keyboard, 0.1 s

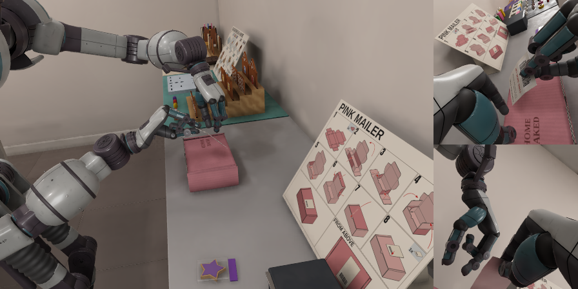R -103 411 943, 93 35 13, 34 -94 5, 0, tips 21 51 152, 26 64 155, 9 56 79. L -52 443 1026, 1 100 -1, -59 1 81, 12, tips 21 -35 153, 23 -81 155, 9 -54 93. Base. Camera 571, -4 45 89, 100 9 0

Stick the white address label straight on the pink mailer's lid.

R> f1 L> x1
